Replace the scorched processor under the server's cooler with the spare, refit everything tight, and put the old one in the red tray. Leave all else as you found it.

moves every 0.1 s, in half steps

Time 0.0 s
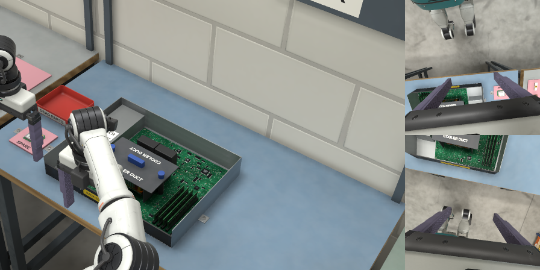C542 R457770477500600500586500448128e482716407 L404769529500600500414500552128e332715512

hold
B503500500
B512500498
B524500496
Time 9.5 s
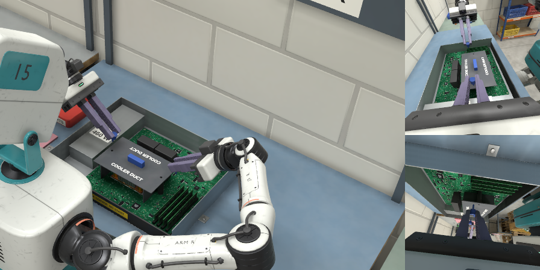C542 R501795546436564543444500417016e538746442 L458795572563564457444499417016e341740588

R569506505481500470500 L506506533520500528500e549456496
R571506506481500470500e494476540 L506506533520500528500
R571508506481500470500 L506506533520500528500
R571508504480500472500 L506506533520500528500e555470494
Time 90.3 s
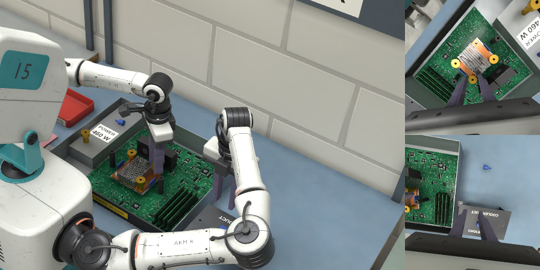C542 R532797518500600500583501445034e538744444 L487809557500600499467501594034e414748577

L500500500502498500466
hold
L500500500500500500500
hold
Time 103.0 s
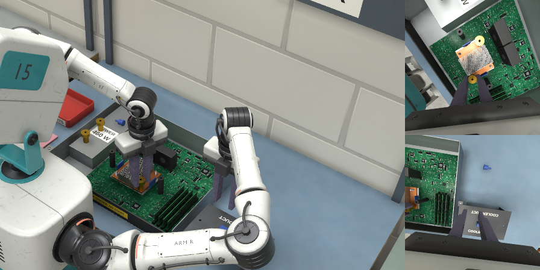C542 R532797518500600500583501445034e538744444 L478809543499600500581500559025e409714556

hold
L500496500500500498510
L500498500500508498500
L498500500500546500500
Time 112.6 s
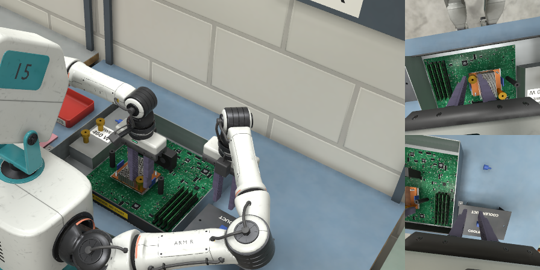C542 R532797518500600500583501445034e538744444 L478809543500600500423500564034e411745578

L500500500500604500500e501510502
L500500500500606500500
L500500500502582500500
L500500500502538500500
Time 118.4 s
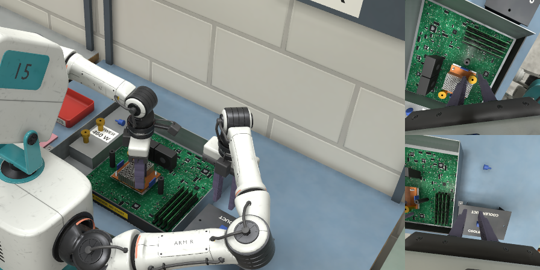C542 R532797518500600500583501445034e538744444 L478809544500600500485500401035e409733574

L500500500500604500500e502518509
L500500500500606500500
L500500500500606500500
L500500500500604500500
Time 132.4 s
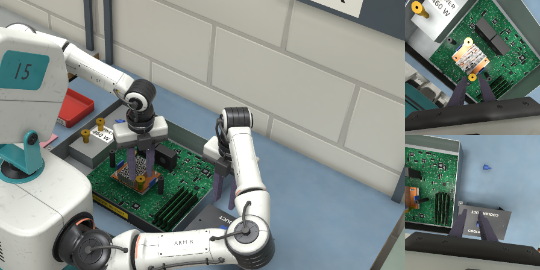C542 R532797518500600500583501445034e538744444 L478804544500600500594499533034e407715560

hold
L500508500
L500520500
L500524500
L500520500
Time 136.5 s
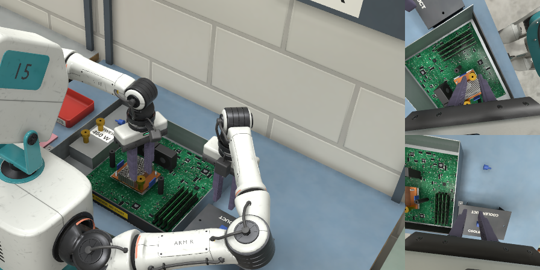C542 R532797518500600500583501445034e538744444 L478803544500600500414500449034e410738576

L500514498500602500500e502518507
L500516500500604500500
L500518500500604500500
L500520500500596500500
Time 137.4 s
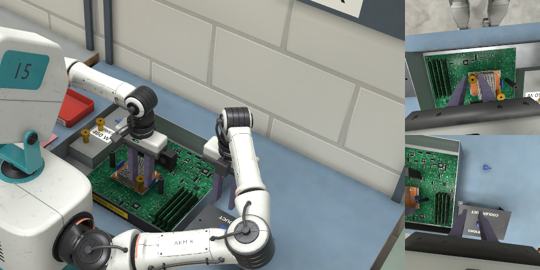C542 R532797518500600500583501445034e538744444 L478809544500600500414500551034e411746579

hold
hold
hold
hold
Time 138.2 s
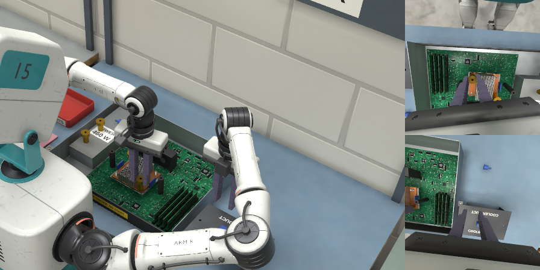C542 R532797518500600500583501445034e538744444 L478809544500600500404500529023e411745578

L500496500500404500500
L500496500500402500500e493476494
L500498500500402498500
L500500500500402500500
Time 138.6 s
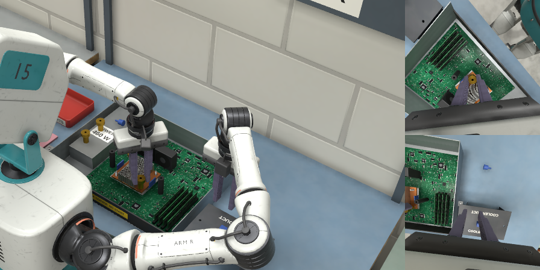C542 R532797518500600500583501445034e538744444 L478808543500600500410500456023e410740577

L500500500498402500500
L500500500500400500500
L500498500500400500500
L500498500500402500500e495472488
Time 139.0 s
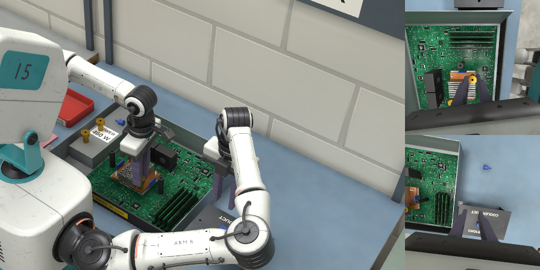C542 R532797518500600500583501445034e538744444 L478808544500600500466500406023e410737576

L500498500500402498500
L500500500500402500500
L500500500500402500500
L500500500500400500500
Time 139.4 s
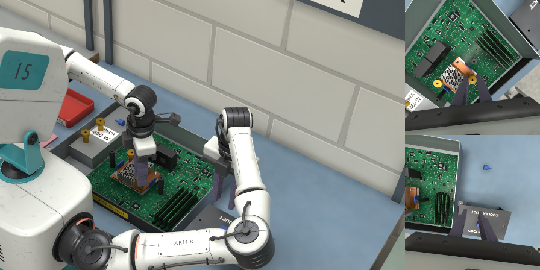C542 R532797518500600500583501445034e538744444 L478808544500600500540500408023e409731573

L500498500500400500500
L500498500500402500500
L500498500500402500500
L500498500500402500500e498468477
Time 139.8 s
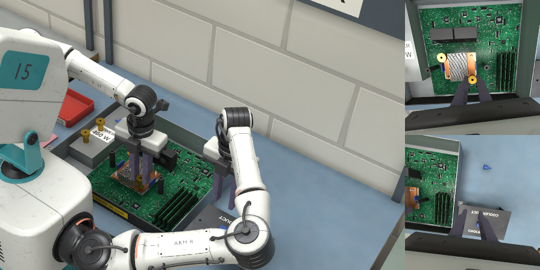C542 R532797518500600500583501445034e538744444 L478808544500600500592500461023e408726570

L500496500500402500500
L500496500500402500500
L500496500500402500500
L500496500500408500500
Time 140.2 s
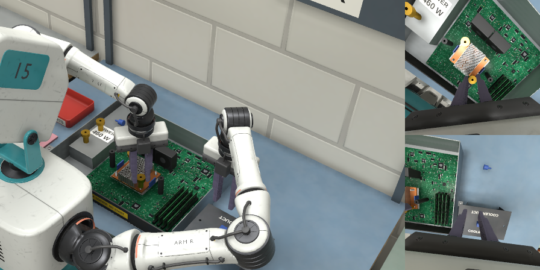C542 R532797518500600500583501445034e538744444 L478807544500600500594500535023e408719564

L498498500500444500500
L500500500500482500500
hold
L500500500500500500500
hold
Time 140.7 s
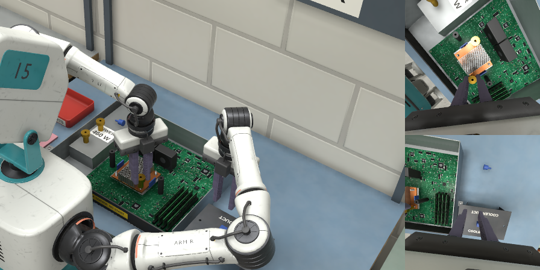C542 R532797518500600500583501445034e538744444 L478807543500600500587500550023e408718562

L500496500500502500500
L500486500500516500500
L500474500500530500500
L500464500500536500500
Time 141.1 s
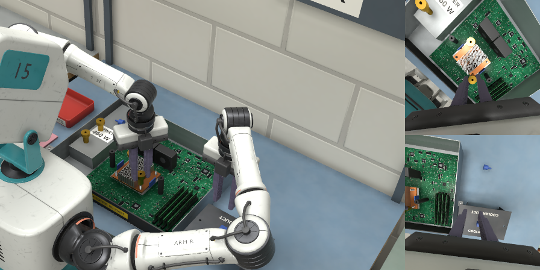C542 R532797518500600500583501445034e538744444 L478803544500600500593500536023e407717563

L495462503500538500500
L475470518500536500500
L452480535500536500500
L434490547500536500500
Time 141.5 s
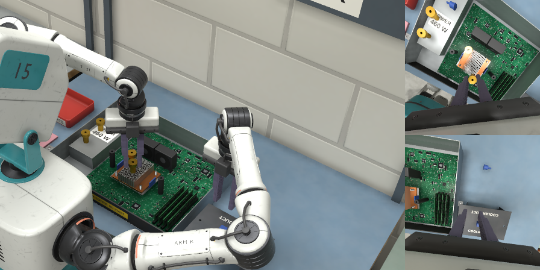C542 R532797518499600500583501445034e538744444 L470797549501600500600499508023e400717568

L426496555500536502500
L422500556500538502500
L422502556501538502500
L423500557502536500500
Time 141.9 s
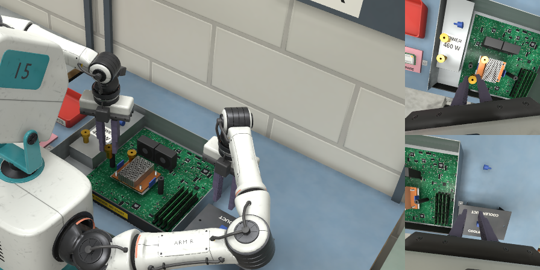C542 R532797518499600500583501445034e538744444 L453797562501600500598499479023e383719578

L426500555500536502500e419516527
L437510546500536502500
L452518535501536502500
L475520518501536502500
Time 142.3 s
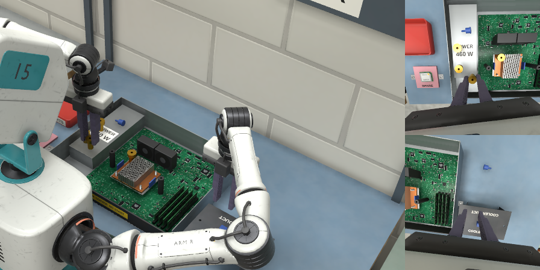C542 R532797518500600500583501445034e538744444 L440800571500600500588500453023e368724584

L494516507500536500500
L500516500500536500500
L500516500500536500500
L500514498500536500500
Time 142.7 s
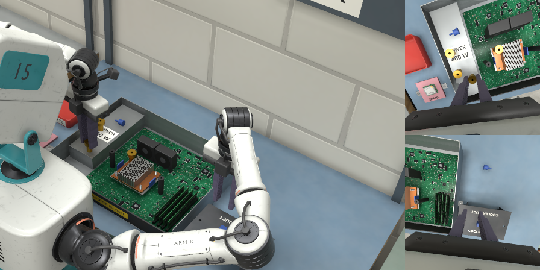C542 R532797518500600500583501445034e538744444 L440804571500600500571500430023e367727586

L502510500500534500500
L500506500500522500500
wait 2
L500500500500500500511
hold
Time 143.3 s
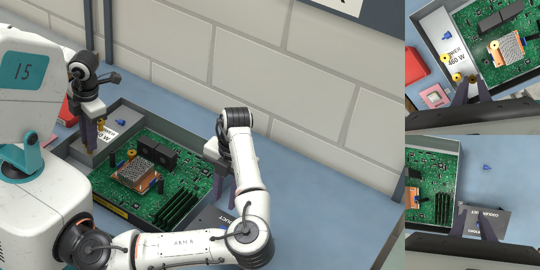C542 R532797518500600500583501445034e538744444 L440805571500600500561500421023e367729587

hold
hold
hold
hold
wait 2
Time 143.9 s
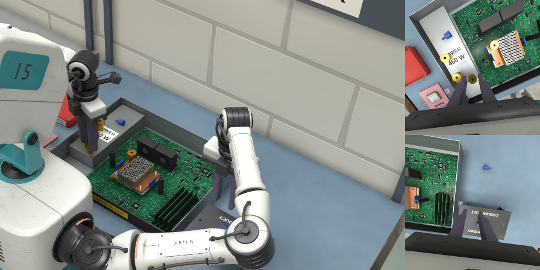C542 R532797518500600500583501445034e538744444 L440805571500600500561500421034e367729587

L500486500500542500500
L504472499500586500500e503504503
L521478499500600500500e522508504
L540490498500600500500e540514504
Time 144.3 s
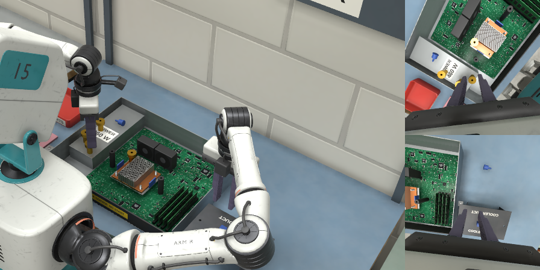C542 R532797518500600500583501445034e538744444 L443800571500600500504500400034e369730588

L548498498500602500500
L549500496500602500500
L549500496502600500500
L550500496500600500500
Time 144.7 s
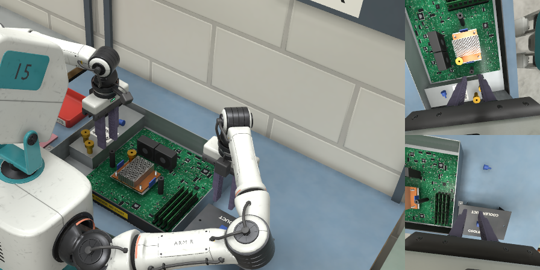C542 R532797518500600500583500445034e538744444 L454800570500600500433500426034e380735589

L550500498500602500500e549516496
L548502498500602500500e545514493
L549504496500600498500e548518492
L547510495500600498500e543522493
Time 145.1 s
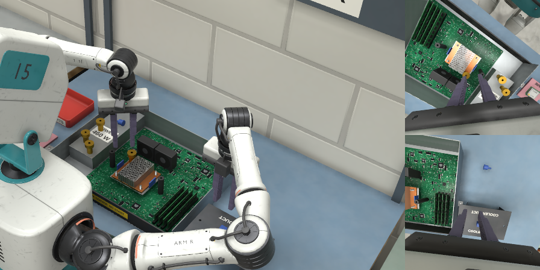C542 R532798518500600500583500445034e538744444 L465801569500600500400500494034e391739587

L533524498502602500500e534526496
L521534499500602500500e520528501
L510530501500602498500e509530506
L504520501500600498500e502524507
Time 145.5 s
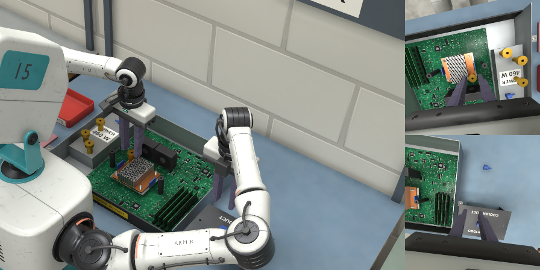C542 R532797518500600500583501445034e538744444 L470807569500600500425500566034e397746587

L500516500500600500500
L500516500500594500500
L500510502500558500500
L500502500500520500500
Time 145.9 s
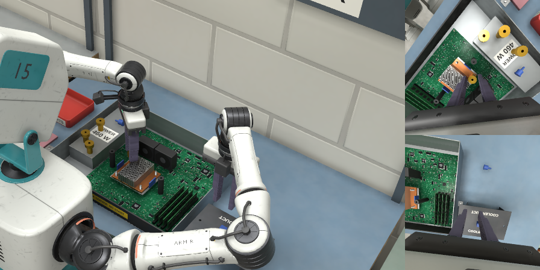C542 R532797518500600500583501445034e538744444 L470810569500600500471500596034e397750588

hold
hold
L498500500502500500466
hold
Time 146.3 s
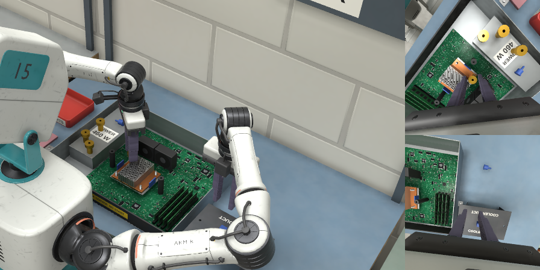C542 R532797518500600500583501445034e538744444 L469810569500600500471500596034e397750588

hold
hold
hold
hold
L500500500498492500500
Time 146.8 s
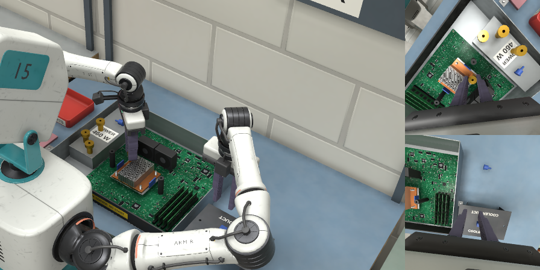C542 R532797518500600500583501445034e538744444 L469810569500600501471499596025e397749588

L500498500498452500500
L500498500498412500500
L502496500500396498500
L500496500500392498500e497480495
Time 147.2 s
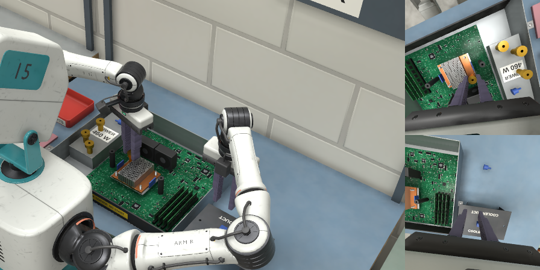C542 R532797518500600500583501445034e538744444 L469810569500600500425500566025e397748588

L500496500500392498500
L500496502498392500500
L500496502499392498500
L500496502500392498500
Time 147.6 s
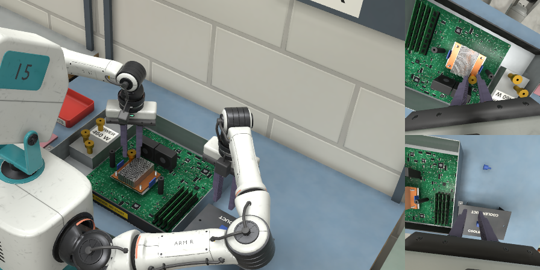C542 R532797518500600500583501445034e538744444 L470809569500600500401500489025e396745587

L500496502500392500500e498476493
L500496502500390500500
L498496501500390500500
L498496501500392500500
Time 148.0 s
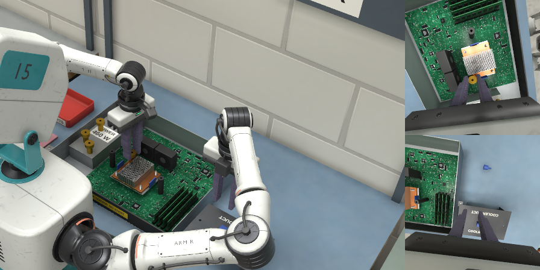C542 R532797518500600500583501445034e538744444 L470809569500600500442500419025e396741586

L498496501500392500500
L498496500500392500500
L498496500500392500500e499472487
L498496500500392500500
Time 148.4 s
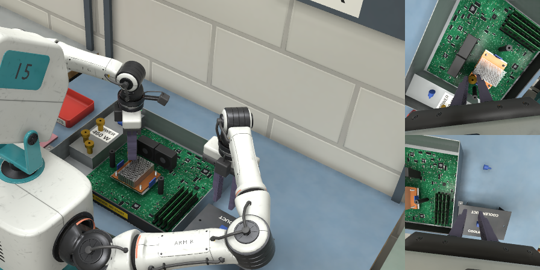C542 R532798518500600500583501445034e538744444 L470809569501600500521500402025e396736584

L496496499500392500500
L496496499500392500500
L497496497500392502500
L499496498498392501500
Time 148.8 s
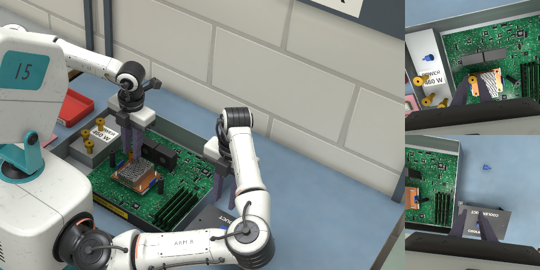C542 R532797518499600500583501444034e538744444 L470809570500600501586500449025e396732582

L499496498498392500500e501470482
L499494498500392500500
L499494498500392500500
L499494498500392500500
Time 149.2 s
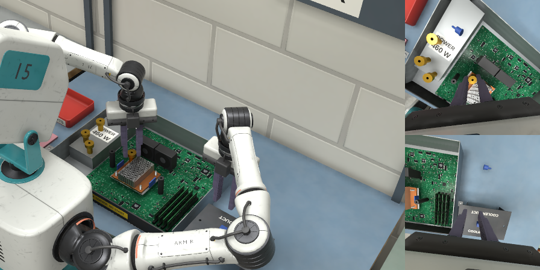C542 R532798518500600500583501445034e538744444 L470809570500600500595500530025e396726578

L499494498500392500500
L500494498500400500500
L500494498500438500500
hold
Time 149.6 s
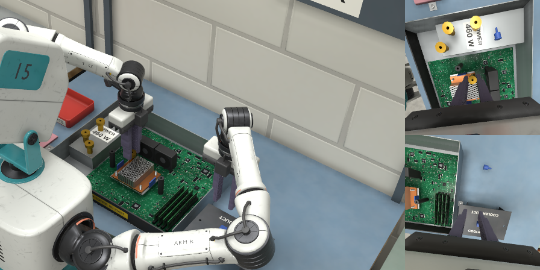C542 R532797518500600500583501445034e538744444 L469809569500600500555500583025e397721574

hold
L500494498500500500500
hold
L500496498500500500510
L500498498
L500500498500508500500
L500500498500546500500
